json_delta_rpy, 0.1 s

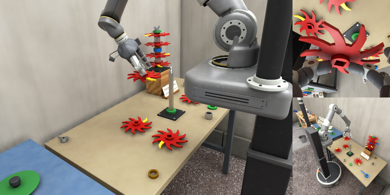R 481 -93 293, -39 -31 -87, 61 -79 1, 30, tips 0 -30 160, 30 95 176, 0 24 161, -30 97 176. Base. Camera -100 721 601, 53 -75 -41, -83 -56 -6

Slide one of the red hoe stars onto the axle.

{"arm": {"position": {"x": -6.4, "y": -18.8, "z": 10.0}, "rotation": {"roll": 0.1, "pitch": -0.2, "yaw": -3.6}, "grip": 0.10}}
